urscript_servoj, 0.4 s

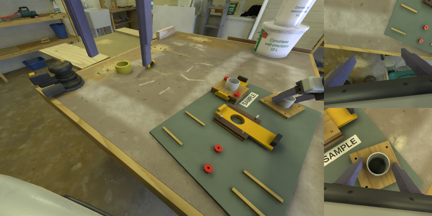R joints 97 35 -108 43 -71 53 -10, 746 -348 932, 51 14 -85, 26 -96 0, 81. L joints 154 37 -122 93 -42 101 -134, 385 215 1190, 0 0 -100, 0 -100 0, 128. Torso joints 327. Base. Camera 148 27 1300, 68 24 -69, 33 -94 0
servoj([1.6854, 0.6049, -1.8799, 0.7589, -1.2393, 0.9220, -0.1731]) # right
rq_move(93) # right
servoj([2.6891, 0.6504, -2.1330, 1.6269, -0.7367, 1.7587, -2.3394]) # left
rq_move(0) # left
set_torso([0.327])
set_base([0.000, 0.000, 0.0000])

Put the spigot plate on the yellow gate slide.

servoj([1.6814, 0.6057, -1.8799, 0.7612, -1.2405, 0.9163, -0.1719]) # right
rq_move(173) # right
set_base([0.000, 0.000, 0.0001])
